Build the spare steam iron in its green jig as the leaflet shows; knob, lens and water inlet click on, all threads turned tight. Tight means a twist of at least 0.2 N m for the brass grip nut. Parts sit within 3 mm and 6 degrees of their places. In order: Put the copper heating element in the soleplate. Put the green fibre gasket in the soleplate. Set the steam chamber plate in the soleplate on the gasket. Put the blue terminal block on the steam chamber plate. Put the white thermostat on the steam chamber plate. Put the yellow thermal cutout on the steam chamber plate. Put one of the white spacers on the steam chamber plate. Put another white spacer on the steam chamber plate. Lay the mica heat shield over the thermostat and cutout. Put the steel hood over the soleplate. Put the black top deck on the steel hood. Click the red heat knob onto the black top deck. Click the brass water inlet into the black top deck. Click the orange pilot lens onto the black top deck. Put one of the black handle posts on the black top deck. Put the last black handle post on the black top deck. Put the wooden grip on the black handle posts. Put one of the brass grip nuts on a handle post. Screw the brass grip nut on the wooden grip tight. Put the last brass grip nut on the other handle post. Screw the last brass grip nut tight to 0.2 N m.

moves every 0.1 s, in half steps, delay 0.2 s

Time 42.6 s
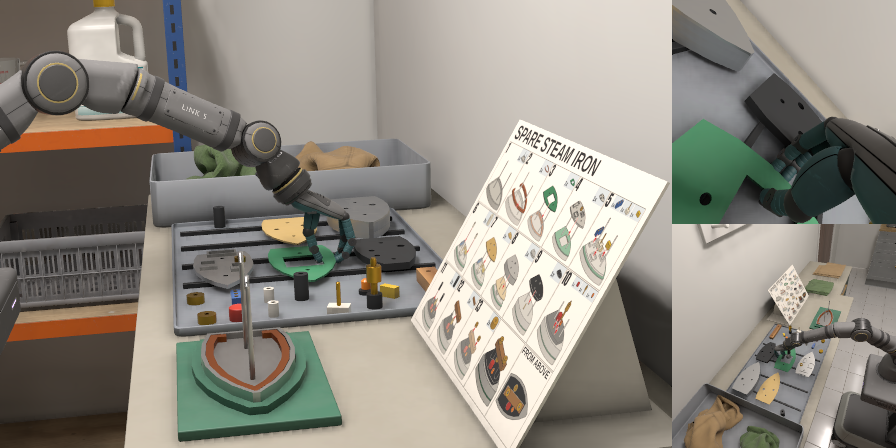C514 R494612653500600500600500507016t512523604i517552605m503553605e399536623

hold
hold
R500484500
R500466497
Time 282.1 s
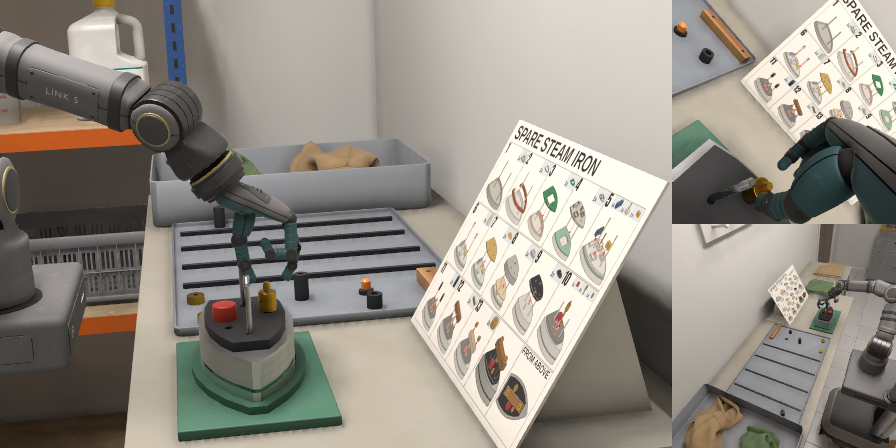C514 R478586542499600497599502515017t513519605i512560604m506536562e381521560

hold
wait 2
R500492500500500497500
R500486500502500493500
R499482498503500488500
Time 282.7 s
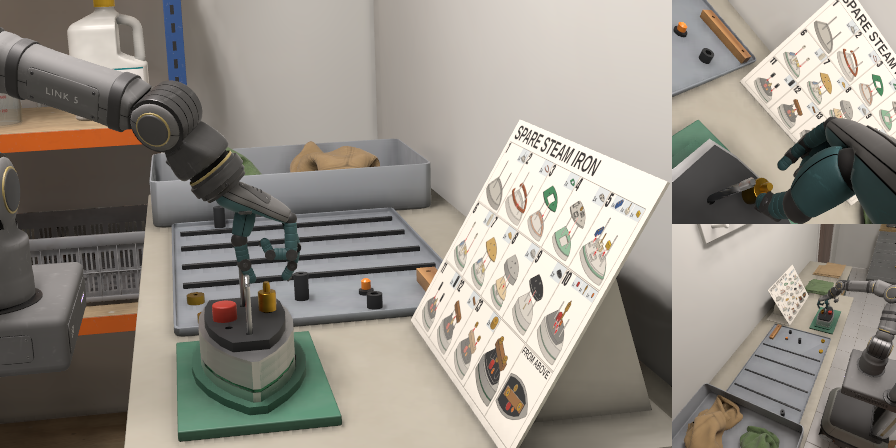C514 R478585542499600497599502515017t513519605i512560604m506536562e380521560

R497484500505500481500
R495486497507498474500
R493488495508498468500
R493490495508498468500
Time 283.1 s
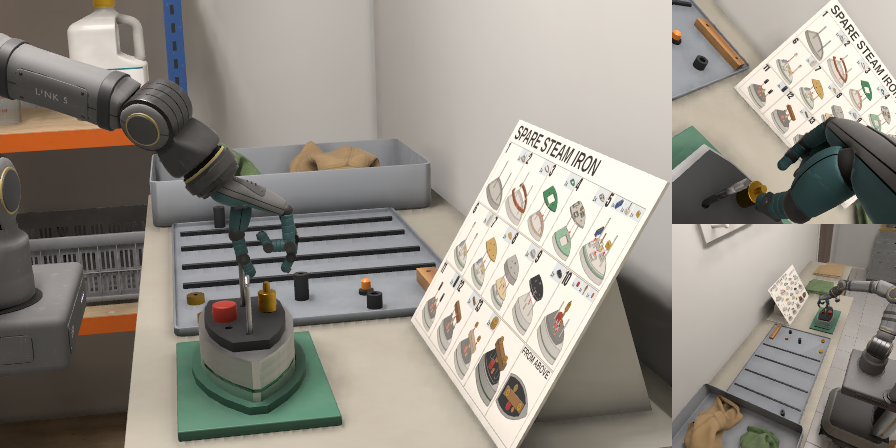C514 R478583542508600499599493515017t513519605i512560604m506536562e376521559

R493494495506500472500
R495496497504500479500
R498498497503500485500
hold
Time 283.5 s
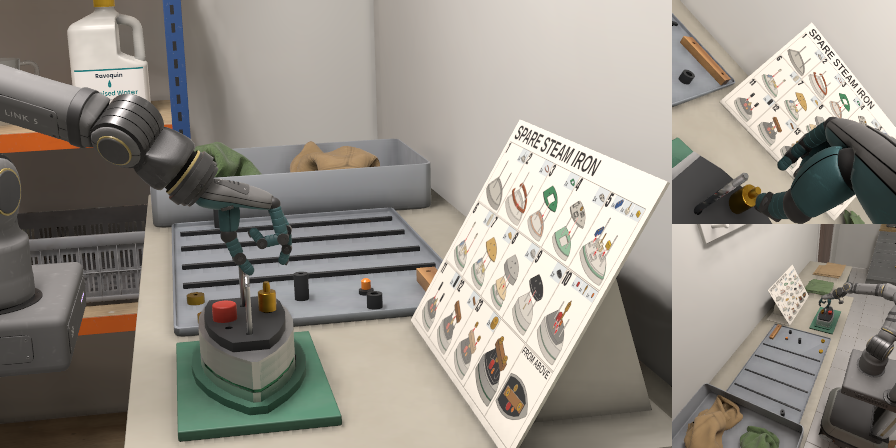C514 R477582541522598503596478515017t513519605i512560604m506536562e370525555

hold
hold
R501500502
hold
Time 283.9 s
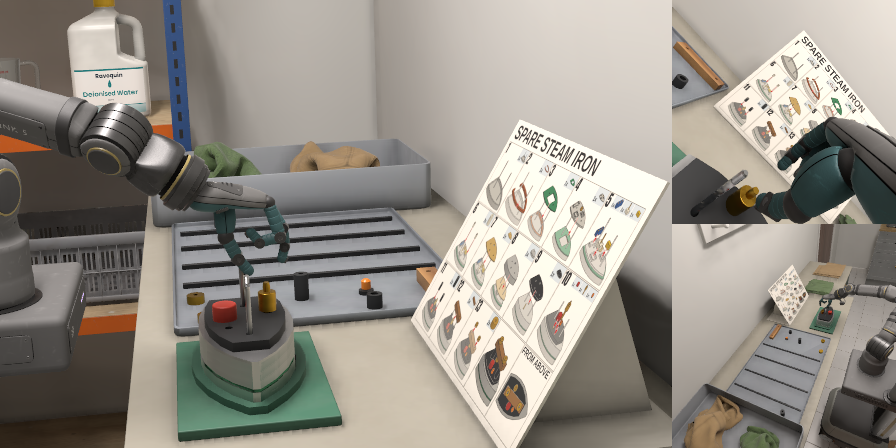C514 R477581541527596504595473515017t513519605i512560604m506536562e367527553

hold
Rt504502500i500504500m500500501
Rt524513497i500519499m499501512
Rt540530487i503539492m497525538
Rt538545473i505546484m498569536
Rt517551464i509539479m499585511
